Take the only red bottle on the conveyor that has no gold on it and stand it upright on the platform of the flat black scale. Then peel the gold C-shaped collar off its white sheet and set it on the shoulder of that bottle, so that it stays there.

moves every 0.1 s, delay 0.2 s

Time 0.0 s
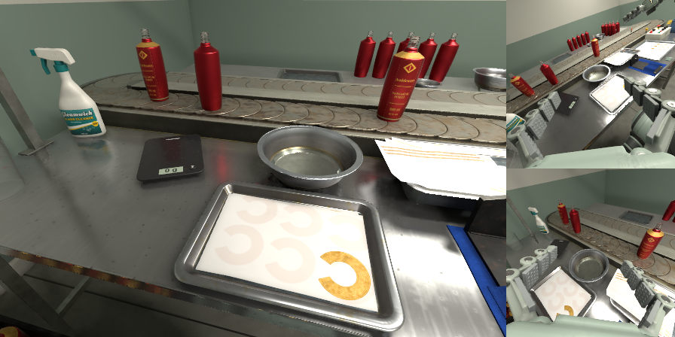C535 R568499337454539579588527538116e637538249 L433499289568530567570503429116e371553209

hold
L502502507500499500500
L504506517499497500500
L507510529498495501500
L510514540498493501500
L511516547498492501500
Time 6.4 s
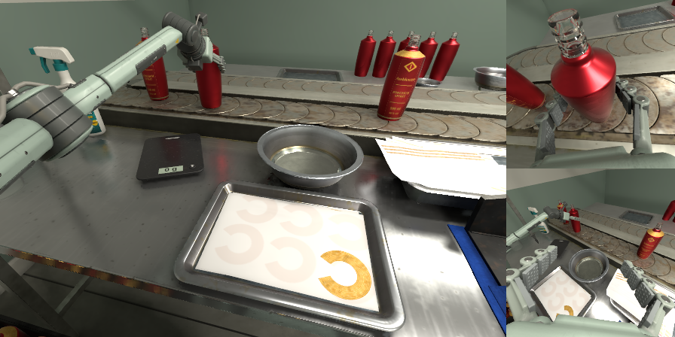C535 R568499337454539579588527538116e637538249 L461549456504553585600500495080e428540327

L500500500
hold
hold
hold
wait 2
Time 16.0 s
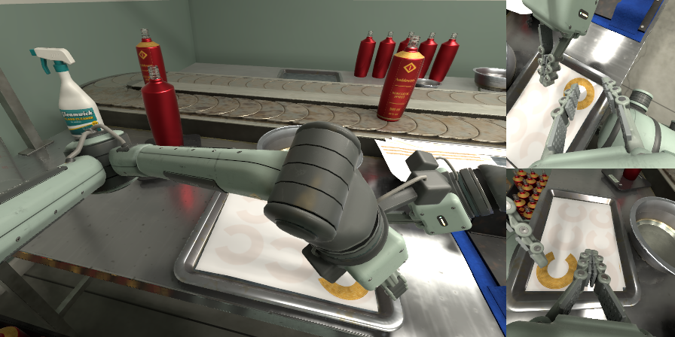C535 R541585326428564528536500593000e631569242 L541579300550582527548500412044e443555327

hold
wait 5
R500510503500499500500 L500511502500499500500
R500519507500498500500 L501521504500499500497
R500521507500498500500 L502527506500498500500
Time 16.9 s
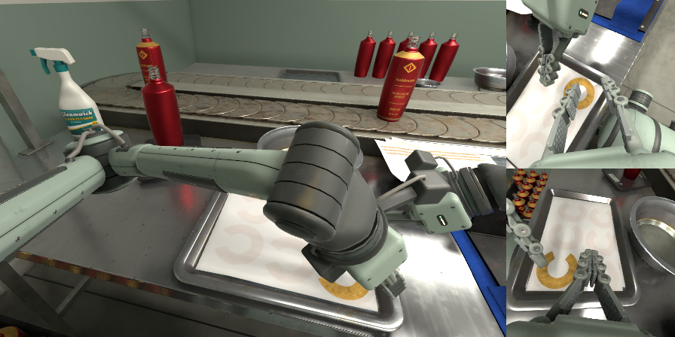C535 R541585326429564528536500593000e631569242 L541579300550582528548500412043e443556327

R501518504 L502527505
R500515502 L501521503
R500512500 L500515501
R500507499 L499513500
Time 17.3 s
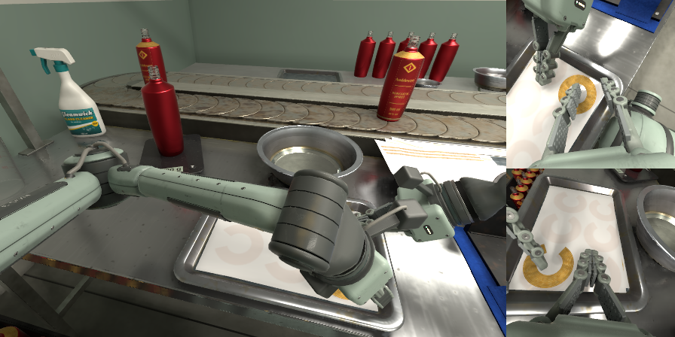C535 R541594328428564526534500594000e630573243 L542591302549582529550500414040e440562325

L500511500
L500508500
L500508500499500500492
L499508502
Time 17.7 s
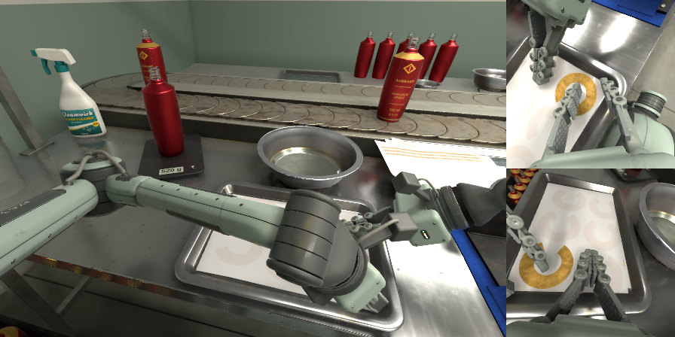C535 R541595329428564527534499594000e630574242 L542594302550581530550501414040e439565324

L499508503499500501490
L498508504
L497508505
L498508504498500502490
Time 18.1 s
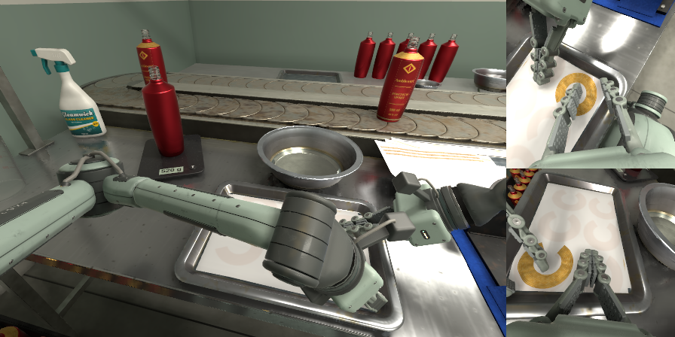C535 R541595329428564527534499594000e630574242 L541594303551581530550500413038e438565324

L498508504498499502490
L498508504499500501490
L498508503499500501490
L498507503498500501492e496499499
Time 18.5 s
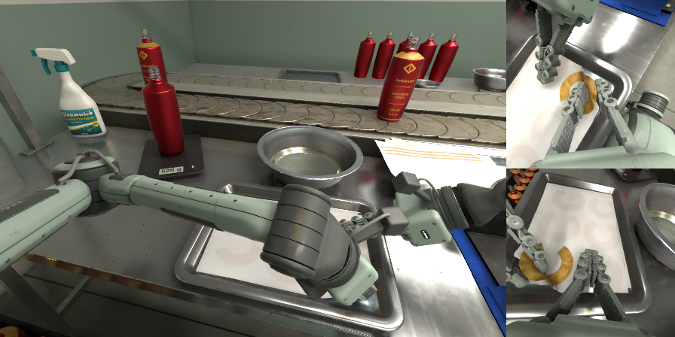C535 R541595329428564527534499594000e630574242 L540594305550581530551500414019e436564324

L498507504498500502493e496497500
L498507504499500502494
L497506504
hold
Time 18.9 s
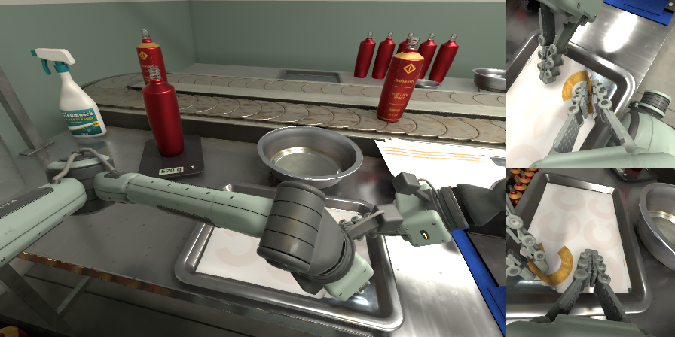C535 R541595329428564527534499594000e629574242 L540595306550581530550500414007e434564324

hold
hold
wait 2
L499506501499500501511
hold
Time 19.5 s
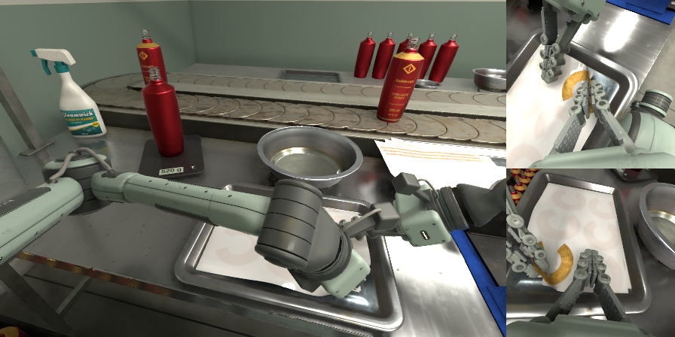C535 R541595329428564527534499594000e629574242 L539595307550581530550500414003e433563324

hold
hold
L500506500
hold
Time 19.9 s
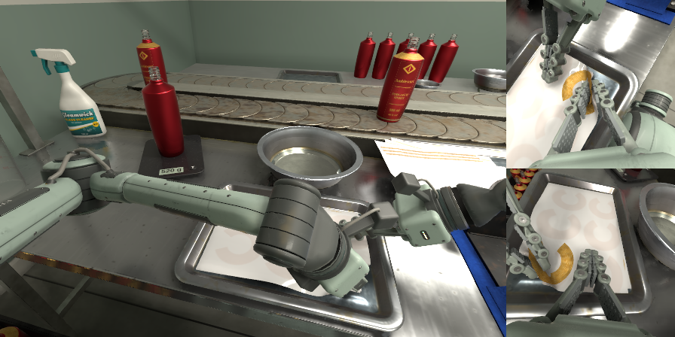C535 R541595329428564527534499594000e629574242 L539595307551581530550500414013e433563324

L501504499499500501508
L502501497
L502497496499500501509
L502492497
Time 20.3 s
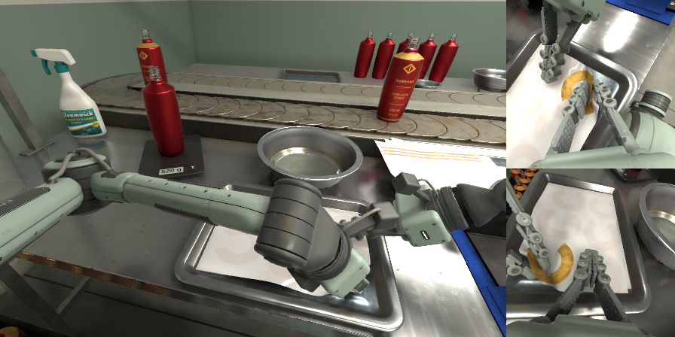C535 R541595329428564527534499594000e629574242 L539595306550581529550500414021e433563324

L502489498500500500507
L502489498
L501493498
L500497500
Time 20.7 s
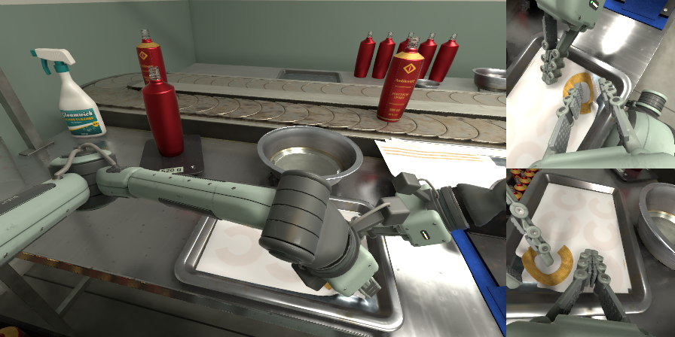C535 R541595329428564527534499594000e629574242 L540591305550582529550500414034e436562325

hold
hold
hold
R501509500 L502500500500500500490
R501512500 L503500500500500500466
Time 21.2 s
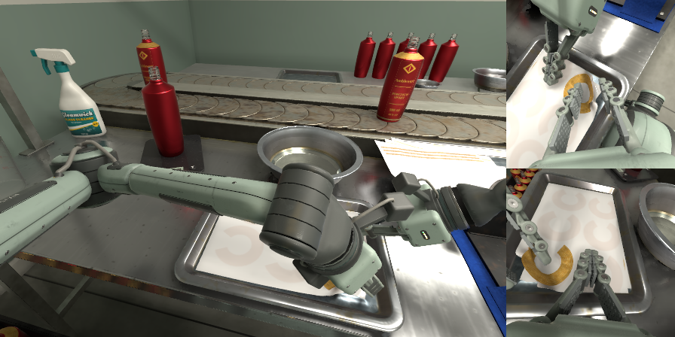C535 R541595329428564527534499594000e629574242 L540590305550582529550500414034e436561325

L502501500
R500512500498500499500
hold
hold
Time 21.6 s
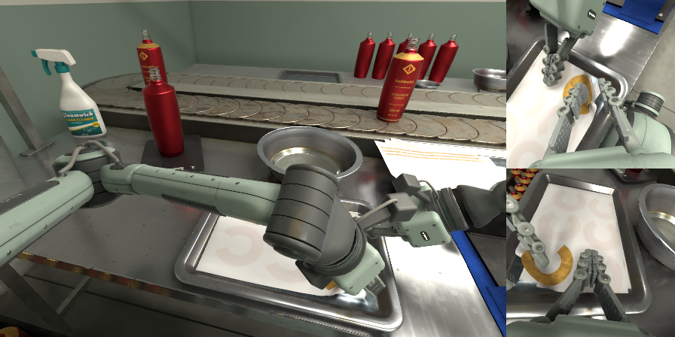C535 R541596329427563527534499594000e629574242 L541590305550582529550500414027e437561325

hold
hold
hold
hold
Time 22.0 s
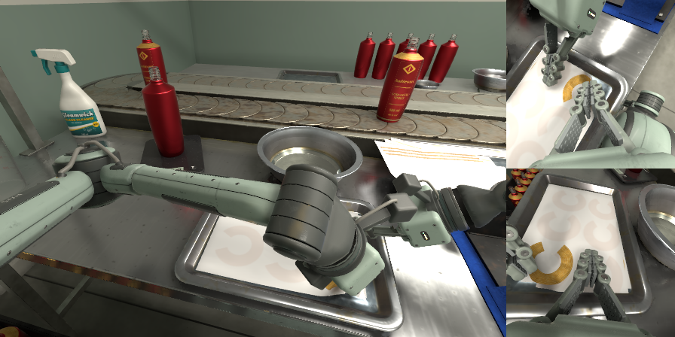C535 R541596329427563527534499594000e629574242 L541590304550582529550500414001e437561325

hold
hold
hold
L501501502
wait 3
L500494501
L500488501
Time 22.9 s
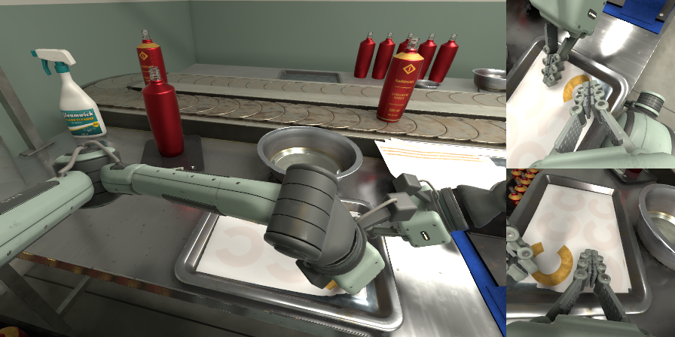C535 R541595329427563527534499594000e629574242 L541590305550582529550500414001e437561325

L500485501
L500484501
L500482502
L500481502
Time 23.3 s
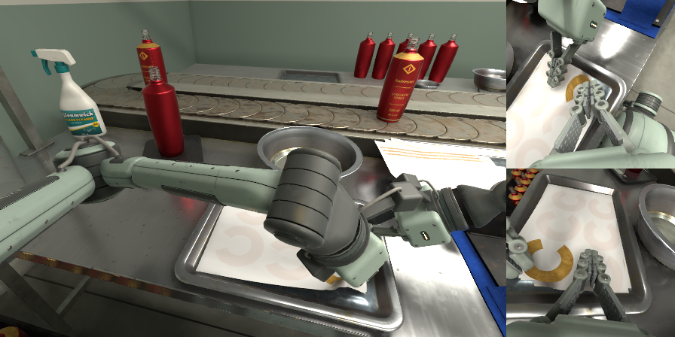C535 R541595329427563527534499594000e629574242 L541585305550582529550500414001e438559326

L500480502
L499479502
L499479503
L499479504
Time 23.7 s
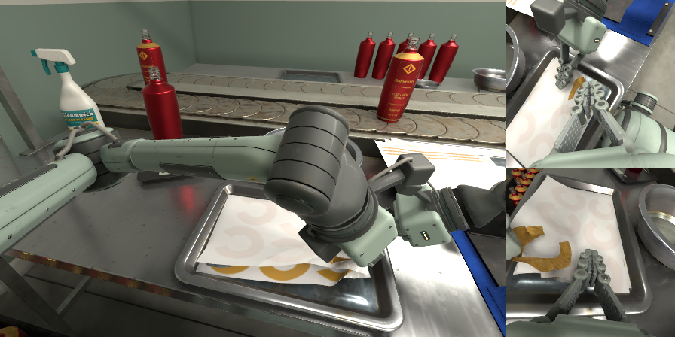C535 R541595329427563527534499594000e629574242 L541577305550582529550500414001e440554328

L500480503
L500480503
L499478503
L499476503
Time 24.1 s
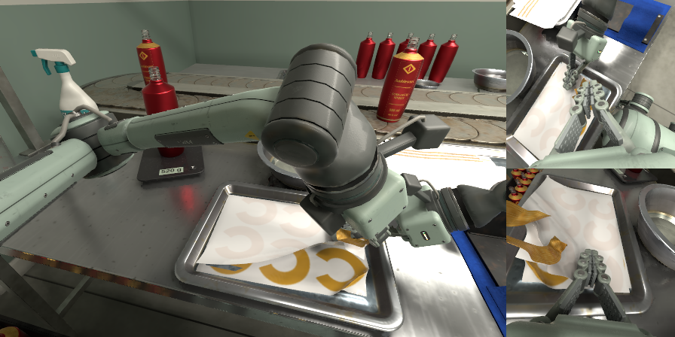C535 R541595329427563527534499594000e629574242 L540567306550582529550500414001e441548329

L499472503
L499469504
L499472504
L500478503
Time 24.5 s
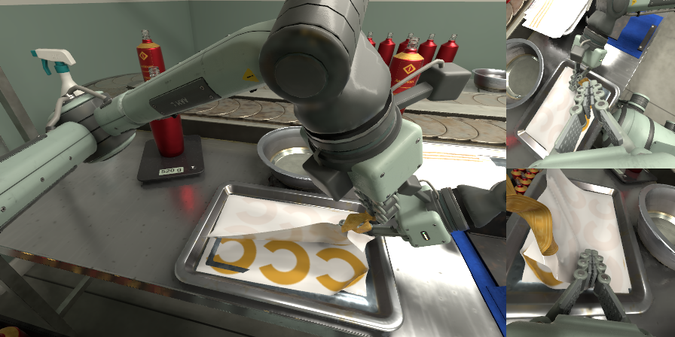C535 R541595329427563527534499594000e629574242 L539554307550582529550500414001e443539330

L500488502
hold
hold
hold
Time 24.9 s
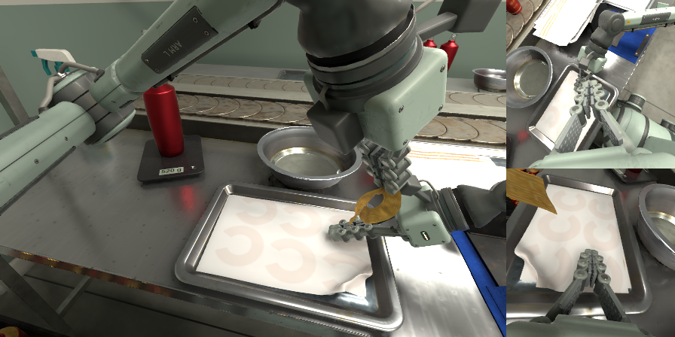C535 R541596329427563527534499594000e629574242 L539546308550582529550500414001e444535331

hold
hold
hold
hold
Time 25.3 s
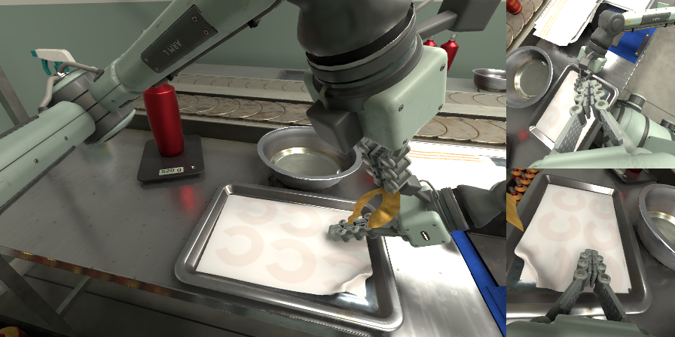C535 R541595329427563527534499594000e629574242 L539546308550582529550500414001e444535331

hold
hold
hold
hold
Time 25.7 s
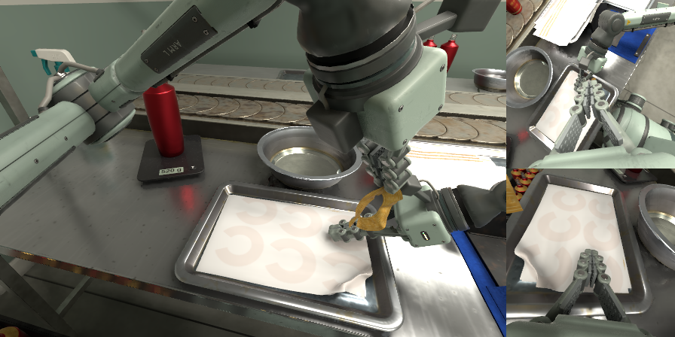C535 R541595329427563527534499594000e629574242 L539546308550582529550500414001e444535331

hold
hold
hold
hold
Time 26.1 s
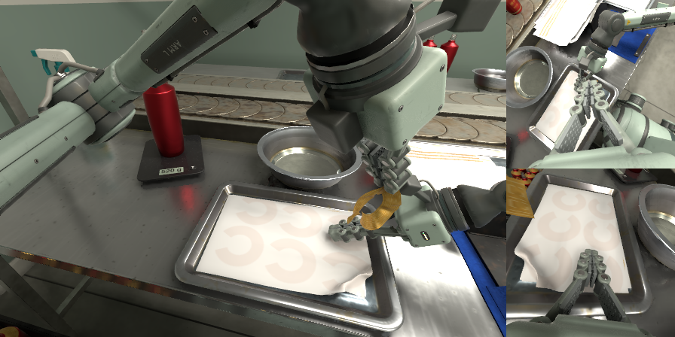C535 R541595329427563527534499594000e629574242 L539546308550582529550500414001e444535331

hold
hold
hold
hold
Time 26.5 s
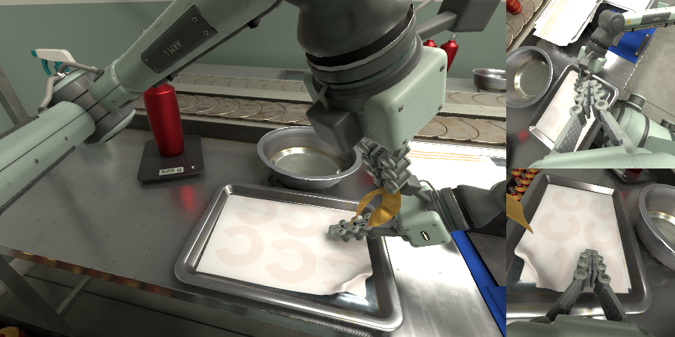C535 R541595329427563527534499594000e629574242 L539546308550582529550500414001e444535331

hold
hold
hold
hold
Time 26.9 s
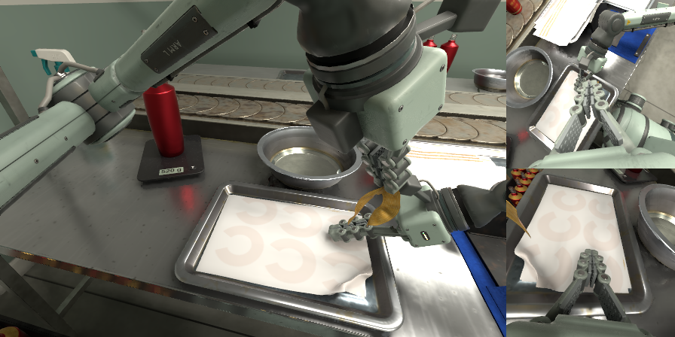C535 R541595329427563527534499594000e629574242 L539546308550582529550500414001e444535331

hold
hold
hold
hold
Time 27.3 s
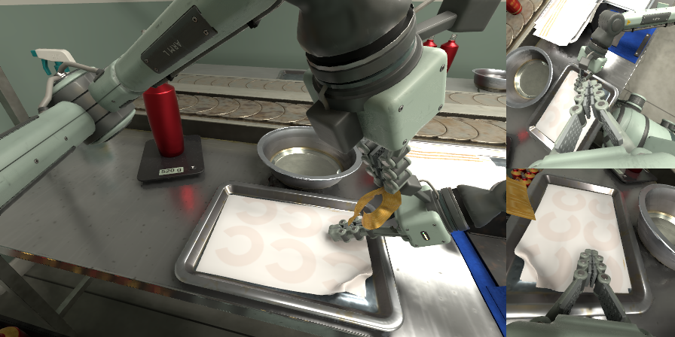C535 R541595329427563527534499594000e629574242 L539546308550582529550500414001e444535331

hold
hold
hold
hold
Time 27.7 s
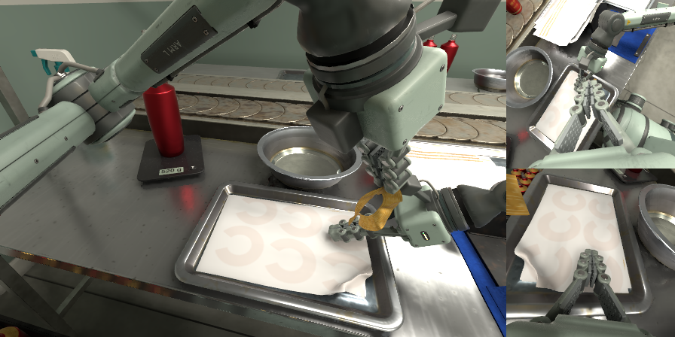C535 R541595329427563527534499594000e629574242 L539546308550582529550500414001e444535331

hold
hold
hold
hold
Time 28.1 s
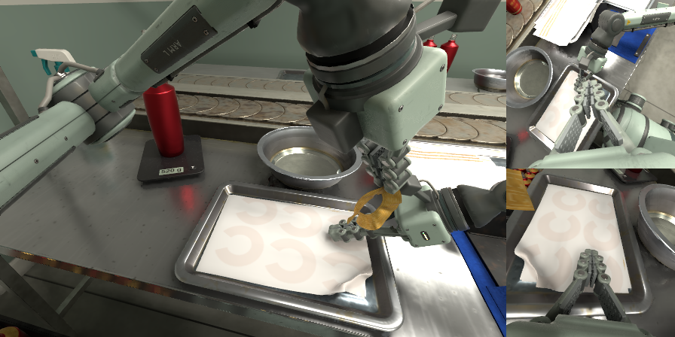C535 R541595329427563527534499594000e629574242 L539546308550582529550500414001e444535331

hold
hold
hold
hold
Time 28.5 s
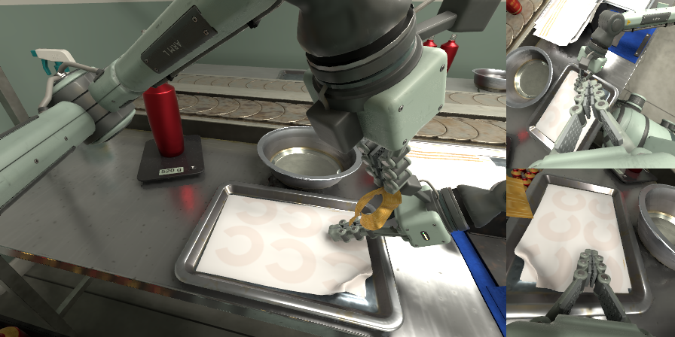C535 R541595329427563527534499594000e629574242 L539546308550582529550500414001e444535331

hold
hold
hold
hold
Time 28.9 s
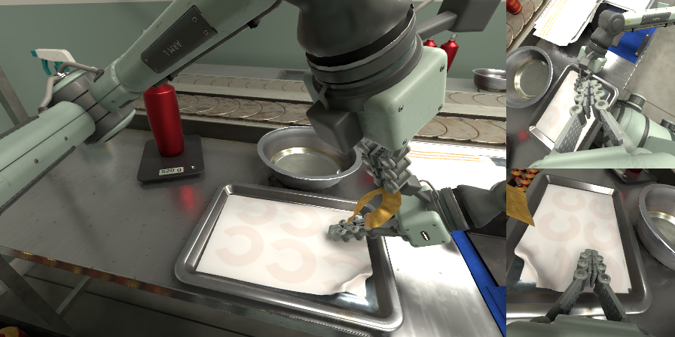C535 R541595329427563527534499594000e629574242 L539546308550582529550500414001e444535331

hold
hold
hold
hold
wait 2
